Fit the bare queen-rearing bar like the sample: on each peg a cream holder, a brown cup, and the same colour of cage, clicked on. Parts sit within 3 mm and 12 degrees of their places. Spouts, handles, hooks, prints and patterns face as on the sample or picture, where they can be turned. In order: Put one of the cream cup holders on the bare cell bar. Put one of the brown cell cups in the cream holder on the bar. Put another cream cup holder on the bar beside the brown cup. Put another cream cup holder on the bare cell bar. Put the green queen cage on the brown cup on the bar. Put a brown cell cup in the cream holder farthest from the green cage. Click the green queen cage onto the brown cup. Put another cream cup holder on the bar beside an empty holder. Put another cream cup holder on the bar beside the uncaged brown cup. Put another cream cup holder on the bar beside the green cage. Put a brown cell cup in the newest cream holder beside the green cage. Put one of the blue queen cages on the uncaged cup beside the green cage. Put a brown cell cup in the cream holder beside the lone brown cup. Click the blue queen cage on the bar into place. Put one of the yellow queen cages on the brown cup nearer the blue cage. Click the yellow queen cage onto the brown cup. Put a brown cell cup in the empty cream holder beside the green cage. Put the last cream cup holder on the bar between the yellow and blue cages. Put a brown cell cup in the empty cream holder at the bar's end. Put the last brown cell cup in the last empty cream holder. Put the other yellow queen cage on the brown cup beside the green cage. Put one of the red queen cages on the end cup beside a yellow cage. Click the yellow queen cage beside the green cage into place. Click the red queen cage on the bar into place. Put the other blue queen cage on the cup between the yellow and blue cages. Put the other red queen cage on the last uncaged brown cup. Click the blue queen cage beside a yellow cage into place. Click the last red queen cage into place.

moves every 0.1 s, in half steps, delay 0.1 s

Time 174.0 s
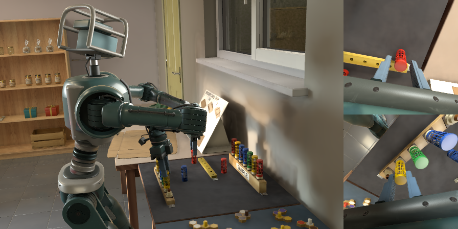C514 R490647606516598494533500594024e515576544 L521656696501600500482500598041e462586740

R500506500
hold
R500502500
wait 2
R500502500500500500506 L500500500498500501480
hold
L500500500500500500500
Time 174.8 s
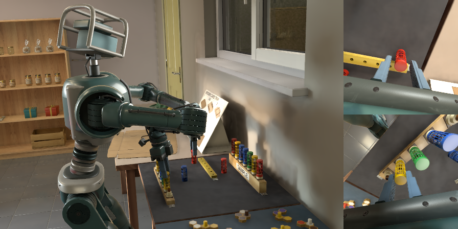C514 R490648606517598494533500594026e515577544 L520656696500600499482501598037e462586740

hold
hold
hold
R500494500501500506500
R501482502505500513500
